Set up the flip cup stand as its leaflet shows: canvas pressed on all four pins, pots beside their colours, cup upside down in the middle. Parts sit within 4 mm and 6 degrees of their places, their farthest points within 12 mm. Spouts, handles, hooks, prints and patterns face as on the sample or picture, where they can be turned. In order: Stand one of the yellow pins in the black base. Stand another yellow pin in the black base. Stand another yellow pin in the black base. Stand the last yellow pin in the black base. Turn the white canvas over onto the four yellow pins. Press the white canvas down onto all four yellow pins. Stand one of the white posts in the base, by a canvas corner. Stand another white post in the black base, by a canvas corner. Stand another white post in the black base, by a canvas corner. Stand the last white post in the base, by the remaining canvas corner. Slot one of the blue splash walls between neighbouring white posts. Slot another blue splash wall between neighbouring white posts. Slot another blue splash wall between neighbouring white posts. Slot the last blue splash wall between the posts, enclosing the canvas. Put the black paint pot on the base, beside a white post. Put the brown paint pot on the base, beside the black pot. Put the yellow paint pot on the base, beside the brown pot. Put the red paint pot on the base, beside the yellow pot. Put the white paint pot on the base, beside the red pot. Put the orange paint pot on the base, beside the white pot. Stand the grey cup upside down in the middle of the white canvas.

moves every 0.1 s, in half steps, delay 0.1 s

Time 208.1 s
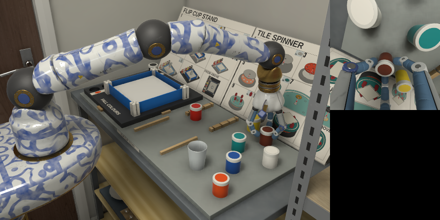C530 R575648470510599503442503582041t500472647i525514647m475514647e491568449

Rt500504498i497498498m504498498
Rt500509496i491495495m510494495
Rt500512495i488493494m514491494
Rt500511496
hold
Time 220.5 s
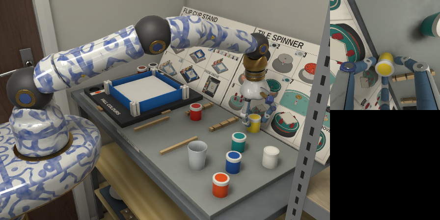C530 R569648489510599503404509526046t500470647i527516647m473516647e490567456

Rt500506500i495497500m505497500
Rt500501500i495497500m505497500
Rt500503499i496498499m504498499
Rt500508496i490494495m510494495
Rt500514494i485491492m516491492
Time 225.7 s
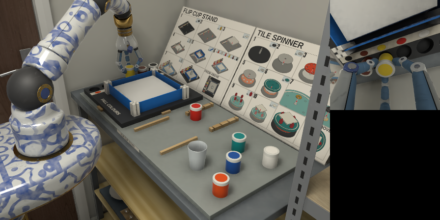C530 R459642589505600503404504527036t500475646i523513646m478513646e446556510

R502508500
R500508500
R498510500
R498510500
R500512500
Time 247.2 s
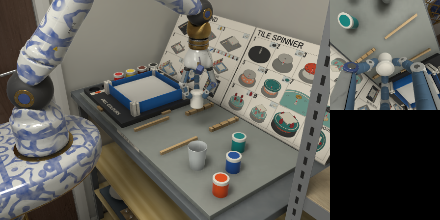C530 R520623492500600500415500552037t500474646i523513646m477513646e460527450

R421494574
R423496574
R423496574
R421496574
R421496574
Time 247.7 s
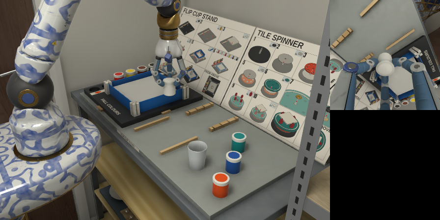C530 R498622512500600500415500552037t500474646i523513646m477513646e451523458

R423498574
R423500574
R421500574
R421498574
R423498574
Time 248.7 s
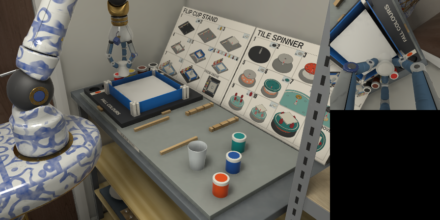C530 R455621554500600500415499552037t500474646i523513646m477513646e443526478

R423502574502500499500i485490493m517491492
R428518569
R437538559
R461560536
R485574513
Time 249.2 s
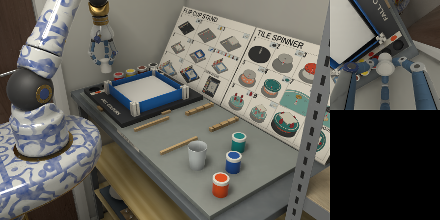C530 R436627572500600501415500552036t500474646i523513646m477514646e439534494

R498566501
R500548500
R500524498i484492493
hold
hold
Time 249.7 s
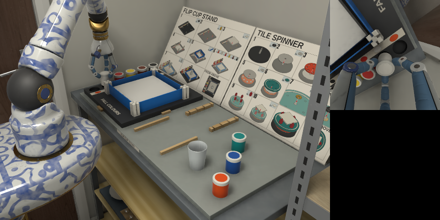C530 R435641573500600501415499552036t500474646i523513646m477514646e440540500

hold
R500500500
R502504500502502500500
R504508501
R504510501
R500510500
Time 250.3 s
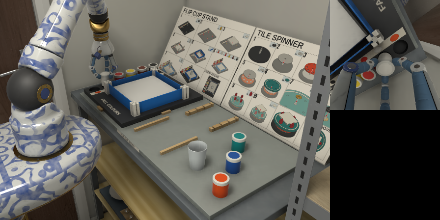C530 R435641573500600502415499553036t500474646i523513646m477514646e440540500

R500508500
R500508500
R500508500
R500508500
R500508500
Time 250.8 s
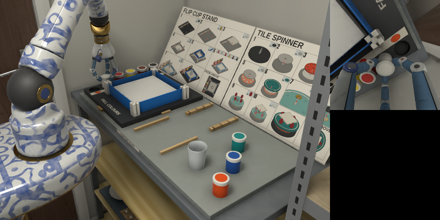C530 R435644573500600502415499553036t500474646i523513646m477514646e440541501

R500508500
R500506498
Ri484492493m516490492
hold
R500502500
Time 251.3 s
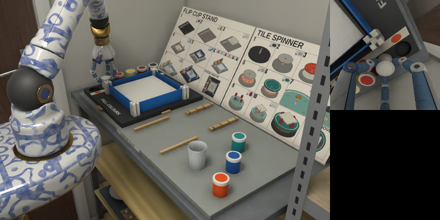C530 R435646573500600502415499553036t500474646i523513646m477514646e440542502

Rt500510497i486493495m514491494
Rt500504499i494497498m506496498
R500500500t500499500i501500500m500501500
Rm499501500
Rt500498500i502501500m499501500
Rt500498500i502501500m498501500
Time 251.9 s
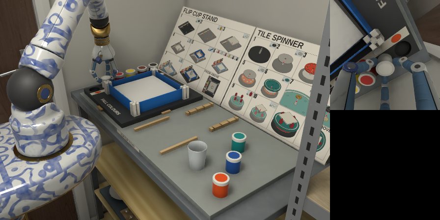C530 R435646573500600502415499553041t500472646i525515646m475515646e440542502

Rt500497500i503502500m497502500
hold
R500498498i501500500m499500500
R500482498t500497500i502501500m499501500
R500462500
R506440491i502501500m499501500
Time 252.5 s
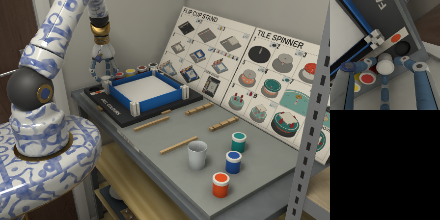C530 R435643573500600502415499553048t500468646i527516646m472516646e440541501

R514426477t500499500
R530442452500502500500
R546468427500504500500
R553486414
R556494410498504501500
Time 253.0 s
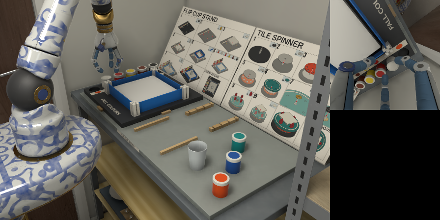C530 R443630561500600503416498554050t500467646i529517646m471517647e440530489

R555496412498504501500
R555496412
R556496410498504500500
R556496410
R555496412498504500500
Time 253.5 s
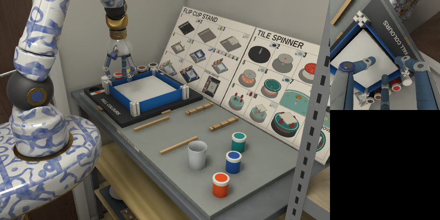C530 R459629536500600503418498557050t500467646i529517646m471517647e440521471

R555496412
R553496412498504500500
R553496412
R555498412498502500500
R555498412498504501500
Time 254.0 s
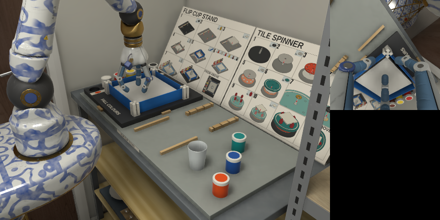C530 R474628512500600502420499559050t500467646i529517646m471517647e436517458

R555498412
R555498412498504500500
R553500412
R553500412498504500500
R555500412
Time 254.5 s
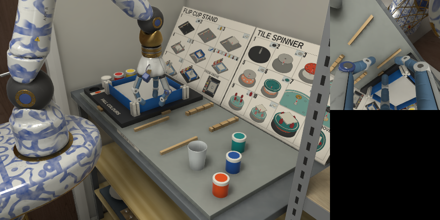C530 R489628487499600502421499562050t500467646i529517646m471517647e436516451

R555502412499504498500
R555502412
R555502412498504500500
R555502412e532512468
R555502412498502500500
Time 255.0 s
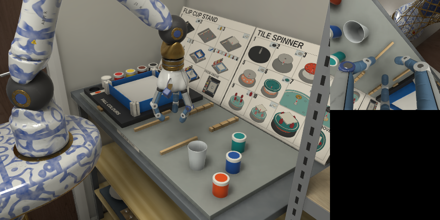C530 R505628462499600501424499565050t500467646i529517646m471517647e441517444

R555502412499504498500
R555504414
R555504412498504500500
R555502412
R555502412499504498500
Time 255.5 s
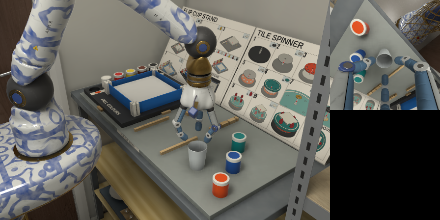C530 R520629438499600500426499567050t500467646i529517646m471517647e451522435

R553506414
R546526427
R533546446500502500500
R519550472
R507544489
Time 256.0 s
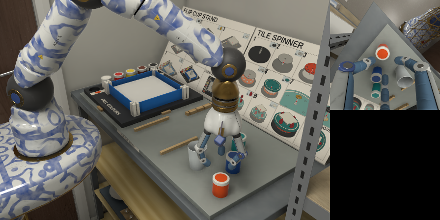C530 R532636419499600501427499569050t500467646i529517646m471517647e462531426

R500528498
hold
hold
hold
R498514491
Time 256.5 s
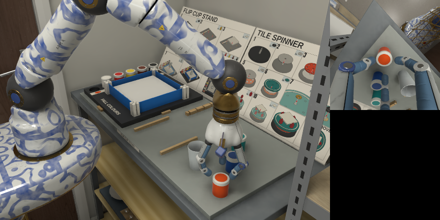C530 R532641418500600500427500569050t500467646i529517646m471517647e465534424

R498528483500498500500
R499528485
R499520496
R498510500
hold
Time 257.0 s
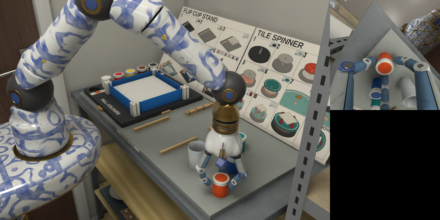C530 R532647415499600500427499568050t500467646i529517646m471517647e467536422

hold
hold
Rt500505500i496497500m504497500
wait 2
Rt500505500i496498500m504498500
Rt500505500i496498500m504498500
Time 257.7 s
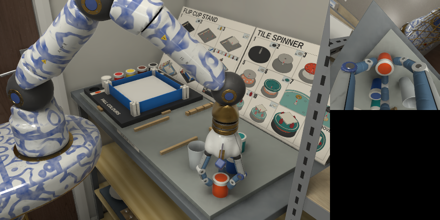C530 R532647415500600500427500568042t500471646i526514646m475514647e467536422

Rt500499500i496498500m501500500
Rt500502499i497498499m503498499
Rt500508497i491495496m510494496
Rt500513495i486492493m515491493
Rt500510497i489494496m512493495
Ri490494496
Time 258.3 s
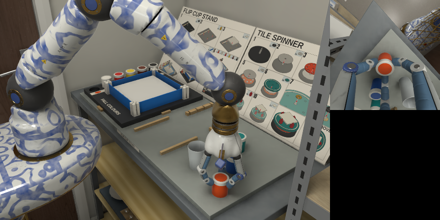C530 R532647415500600500427500568037t500474646i523513646m476514646e467536422

hold
hold
R500488500
R502472500
R502442500
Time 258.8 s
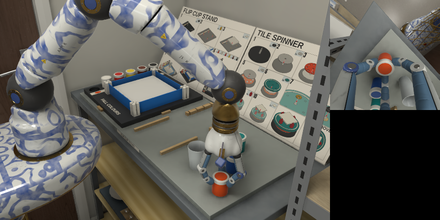C530 R532645415500600500427500568037t500474646i523513646m477514646e467536423

R500414502
R491400510
R482406525500498500500t500510496i487494495m513491494
R461436552500496500500t500512496i486493494m515490494
R445470576500494502500t500513495i484492493m516489493
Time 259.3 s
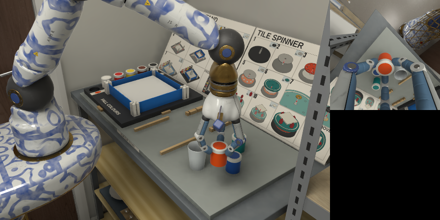C530 R529623420500600500426500567037t500474646i523513646m476514646e457527427

R436488588500492502500
R436496590501492502500i485491493
R434498587502494500500m517490492
R434498587502494500500
R434496589501492502500
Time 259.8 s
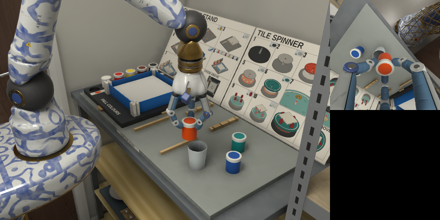C530 R512620443501600500422501562036t500474646i522513646m476513646e442518437

R436498590501492502500
R436498588500494500500
R436498588500494502500
R436498590501492502500
R436498590501492502500
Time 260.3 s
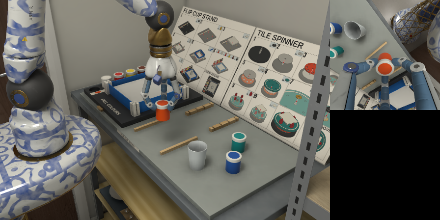C530 R494619468500600499418501557036t500474646i522513646m477513646e429514445

R436498588502494500500
R436498588502494500500
R436498590501494502500
R436500590501492502500
R438502590502492500500
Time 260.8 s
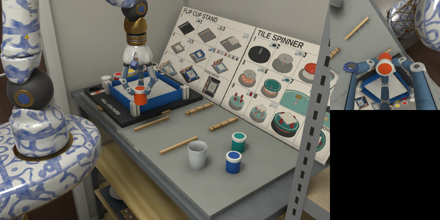C530 R476619492500600500414500552036t500474646i522513646m477513646e422513450

R436502590502494500500
R436502590501494502500
R438504590501492502500
R438504590502492500500
R436504590502492500500
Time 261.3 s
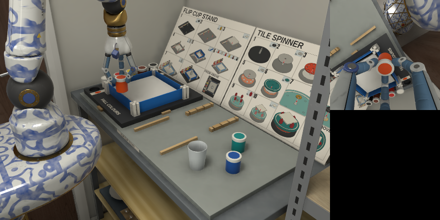C530 R458620517500600500411500545036t500474646i522513646m477513646e426514455

R434504589502494500500e546518540
R436504590502494500500e544522547
R438504588503492503500e534524557
R436504588501492502500e526528566
R436504590502494500500
